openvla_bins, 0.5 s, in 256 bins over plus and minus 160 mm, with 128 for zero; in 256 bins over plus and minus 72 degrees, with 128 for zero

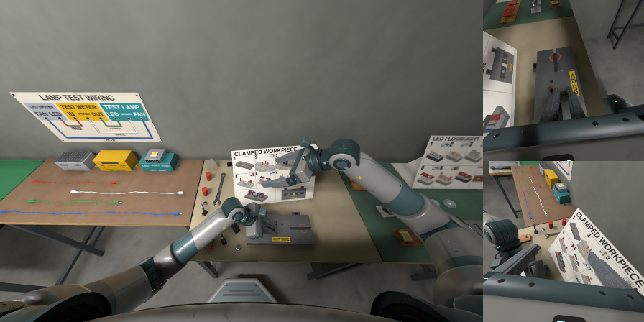R 121 42 636, -61 22 76, 49 -64 58, 128. L 142 305 714, 66 51 55, -1 74 -67, 20. Base. Head 0 48. Camera 792, 0 -67 -75

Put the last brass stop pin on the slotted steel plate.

68 185 138 125 130 121 66 71 89 112 128 128 126 40 128 128 128 128 128
